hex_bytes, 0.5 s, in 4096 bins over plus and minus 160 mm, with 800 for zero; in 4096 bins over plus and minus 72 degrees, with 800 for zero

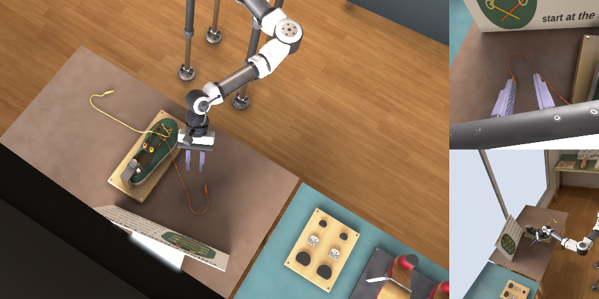R 24 1588 530, -2 74 -68, -99 6 9, 30. Base. Camera 1699, 7 93 35, 100 -8 0

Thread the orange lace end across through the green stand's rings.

7545EDBD4899868708B98800800800
